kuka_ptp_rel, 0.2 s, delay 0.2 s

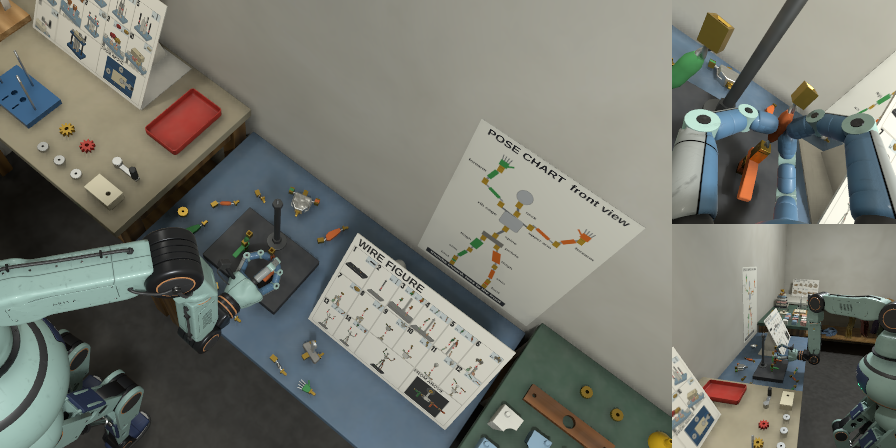R joints 39 81 98 147 95 -98, 508 -295 768, 99 -11 -2, -11 -98 16, 7, tips 0 -15 131, 7 8 130, -7 7 131. Torso joints 285. Base. Camera 17 -648 2192, 41 18 -89, 56 -82 9

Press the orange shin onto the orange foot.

PTP_REL {A1 0.01, A2 -0.14, A3 0.02, A4 0.00, A5 -0.10, A6 0.07}
GRIP(0.0)
